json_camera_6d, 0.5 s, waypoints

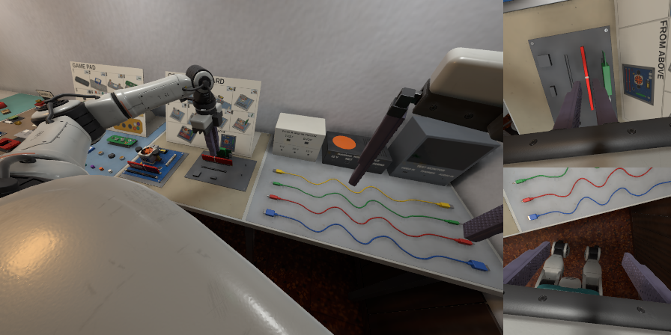R 220 44 234, 0 69 73, 79 44 -42, 128. L -143 -66 651, 0 69 72, 29 -69 66, 20. Head 38 46. Camera 496, 0 -69 -73
{"right": {"position": [0.220, 0.044, 0.234], "rotation": [0.613, -0.573, 0.544, 0.790, 0.444, -0.422], "gripper": 0.128}, "left": {"position": [-0.143, -0.066, 0.651], "rotation": [-0.958, -0.206, 0.200, 0.287, -0.692, 0.663], "gripper": 0.020}, "head": [0.659, 0.811]}

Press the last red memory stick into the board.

{"right": {"position": [0.220, 0.044, 0.234], "rotation": [0.614, -0.572, 0.544, 0.789, 0.445, -0.423], "gripper": 0.128}, "left": {"position": [-0.142, -0.062, 0.655], "rotation": [-0.962, -0.196, 0.192, 0.274, -0.695, 0.665], "gripper": 0.020}, "head": [0.657, 0.811]}
